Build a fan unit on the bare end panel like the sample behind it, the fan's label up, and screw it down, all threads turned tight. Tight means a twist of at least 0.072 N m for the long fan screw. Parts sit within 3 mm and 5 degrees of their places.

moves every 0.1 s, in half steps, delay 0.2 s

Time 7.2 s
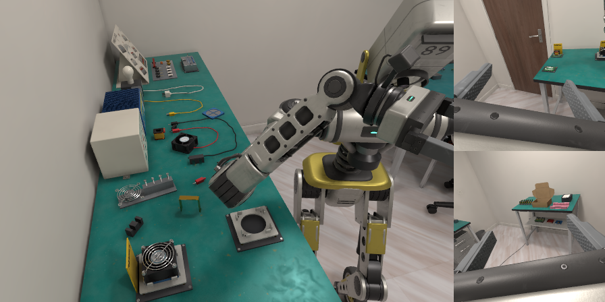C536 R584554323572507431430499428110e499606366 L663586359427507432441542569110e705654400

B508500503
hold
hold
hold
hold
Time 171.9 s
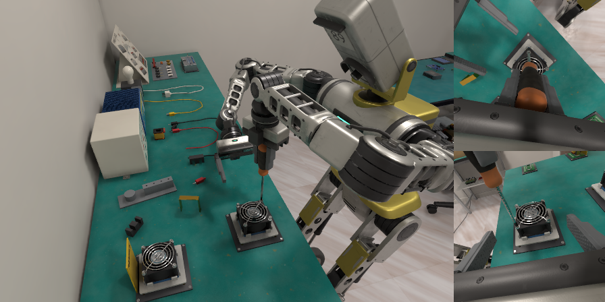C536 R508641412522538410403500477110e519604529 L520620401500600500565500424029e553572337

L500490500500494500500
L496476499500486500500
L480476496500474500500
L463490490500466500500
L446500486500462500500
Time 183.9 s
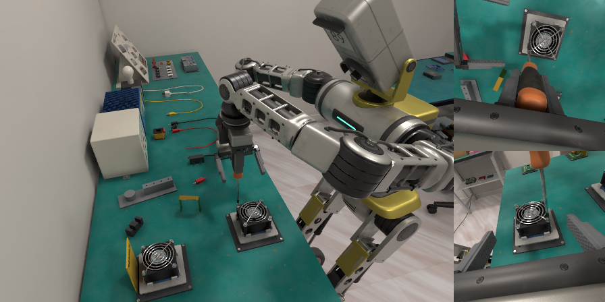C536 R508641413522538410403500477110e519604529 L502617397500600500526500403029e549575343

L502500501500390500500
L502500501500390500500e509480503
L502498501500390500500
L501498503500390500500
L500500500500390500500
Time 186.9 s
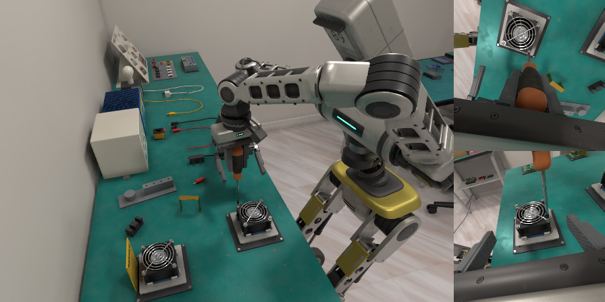C536 R508641412522538410403500477110e519604528 L502619397500600500405500467029e561548359

L502504501500612500500
L502504501500612500500
L502504501500612500500
L500504500500614500500
L500504500500614500500
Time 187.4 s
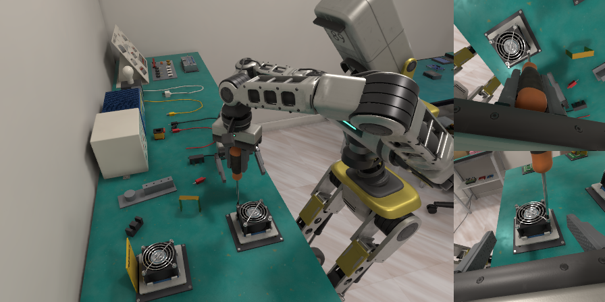C536 R508641413522538410403500477110e519604529 L502619398500600500417500556029e558554353

L501504498500612500500
L501504498500612500500e490522484
L501504498500612500500
L501504498500612500500
L501504498500614500500
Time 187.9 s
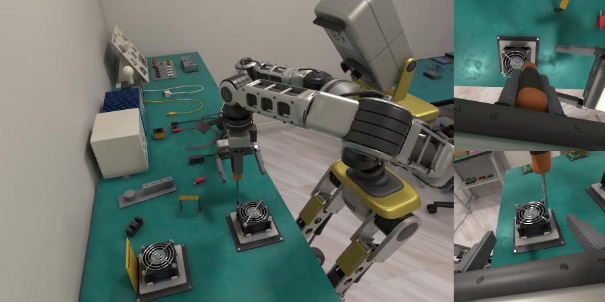C536 R508641412522538410403500477110e519604529 L503619397500600500507500600029e554560347

L499504497500614500500
L499504497501612498500
L499504497501612498500e492520493
L498504499500612500500
L498504499500612500500
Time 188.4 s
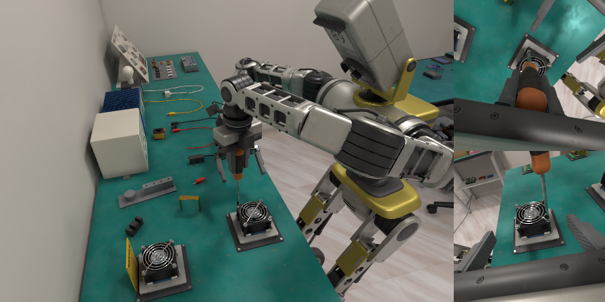C536 R508641413522538410403500477110e519604529 L503619397500600500590500545029e552567344

L498504499500612500500
L498504499501614498500
L498504499501614498500
L498504499500612500500e495516496
L498504499500612500500
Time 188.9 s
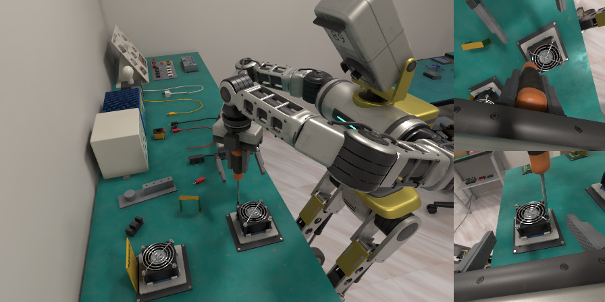C536 R508641412522538410403500477110e519604529 L503619397500600499584500445029e550572343

L498502499501604498500
L497496501501562498500
L500488500500508500500
L502486501499452502500
L503494499500410500500
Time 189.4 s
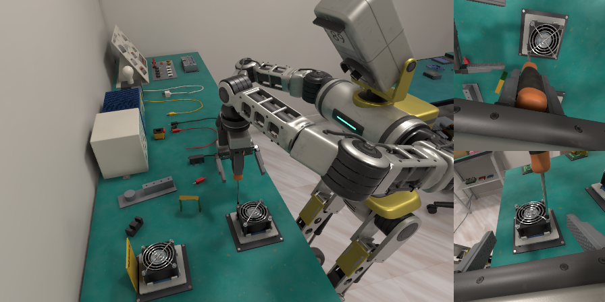C536 R508641412522538410403500477110e519604529 L502619397500600500511500401029e548576343

L503500499502392501500e508480501
L500500500502390501500
L502498501500390500500
L501498503500390500500
L502500501499390502500e509476505
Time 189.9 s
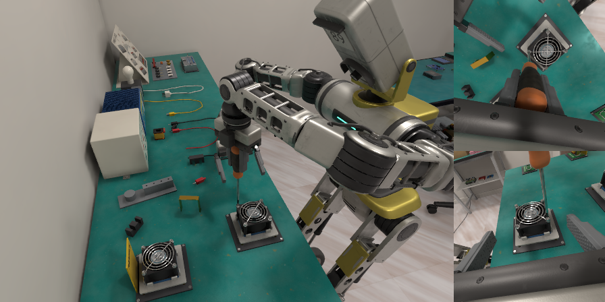C536 R508641412522538410403500477110e519604529 L503618397500600500576500435029e550572343

L502500501499392502500
L500500500500390500500
L499500502502390501500
L499500502500390500500e511474510
L499498502500390500500
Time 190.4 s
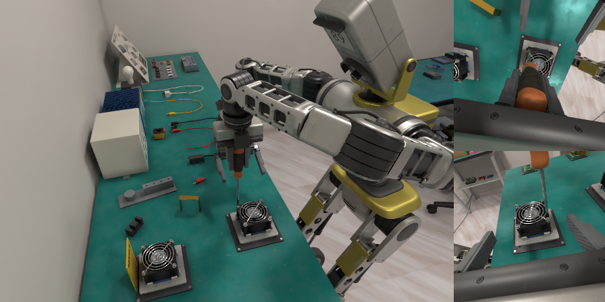C536 R508641412522538410403500477110e519604529 L503617397500600500595500531029e552567344

L499498502500390500500
L499500502499390502500
L499500502499390502500
L500498500500390500500
L498498499500390500500e513474519
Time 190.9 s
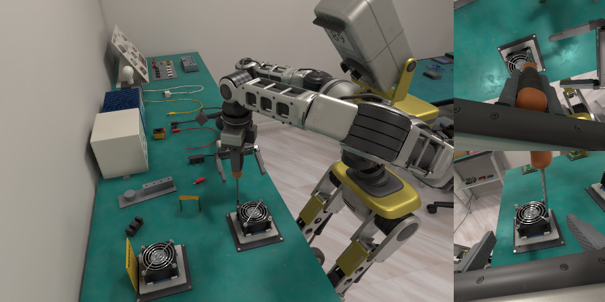C536 R508641412522538410403500477110e519604529 L503618397500600500522500598029e554561347

L498500499500390500500
L497500501499390502500
L498498499499390502500
L499498497500390500500
L498500499502390501500e515474526
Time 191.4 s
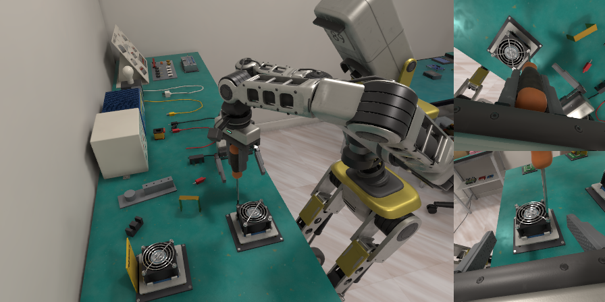C536 R508641412522538410403500477110e519604529 L502618398500600500428500569029e557554352

L500500500502390501500
L501500498500398500500
L501498498500436500500
hold
L500500500500496500500
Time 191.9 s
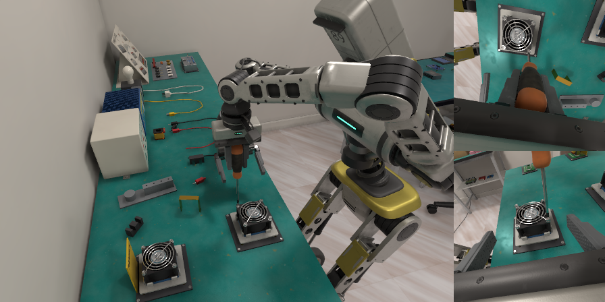C536 R508641413522538410403500477110e519604529 L502618397500600500403500476029e561548359

hold
hold
L500508500
L500514500500508500500
L500512500500546500500
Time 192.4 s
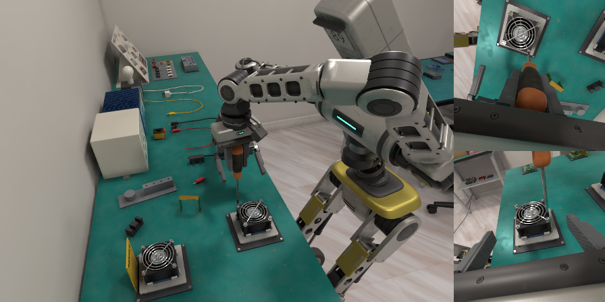C536 R508641412522538410403500477110e519604529 L502618397500600500406500465029e562547359

L499504502500588500500
L501504503500608500500
L502504501500612500500
L502504501500612500500
L500504500500612500500
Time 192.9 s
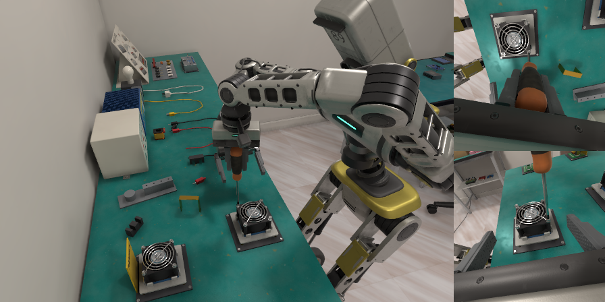C536 R508641412522538410403500477110e519604529 L502619398500600500402500518029e559551355

L500504500501614498500e487524481
L501504498500614500500
L503504499500612500500
L501504498500612500500
L501504498500612500500
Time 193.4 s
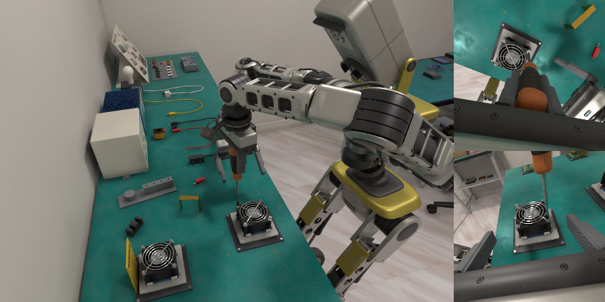C536 R508641413522538410403500477110e519604529 L503619398500600500466500594029e556558349

L501504498500612500500
L501504498500612500500e491522489
L499504497500614500500
L499504497500614500500
L499504497500612500500
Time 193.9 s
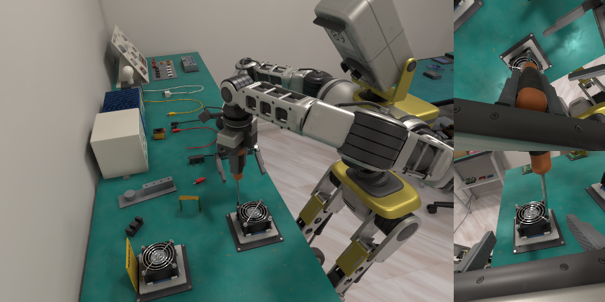C536 R508641412522538410403500477110e519604529 L503619397500600500564501577029e553564345

L498504499500612500500
L498504499500612500500e493518496
L498504499500612500500
L498504499500612500500
L496504499501614498500
